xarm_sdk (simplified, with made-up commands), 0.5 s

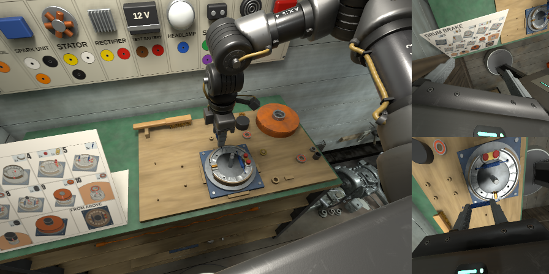R 486 -185 157, 1 0 -100, -100 9 -1, 43. L 372 342 496, 16 -15 -97, -55 -83 4, 110. Base. Head -18 50. Camera 123 -24 629, 61 -20 -77, -31 -95 0
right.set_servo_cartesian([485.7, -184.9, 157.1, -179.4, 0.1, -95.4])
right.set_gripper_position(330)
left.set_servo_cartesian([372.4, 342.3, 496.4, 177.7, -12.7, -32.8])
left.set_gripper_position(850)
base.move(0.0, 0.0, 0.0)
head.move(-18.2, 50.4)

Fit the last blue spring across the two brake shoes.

right.set_servo_cartesian([439.9, -179.2, 110.2, -180.0, 0.1, -95.4])
right.set_gripper_position(253)
left.set_servo_cartesian([372.4, 342.2, 496.3, 177.7, -12.7, -32.8])
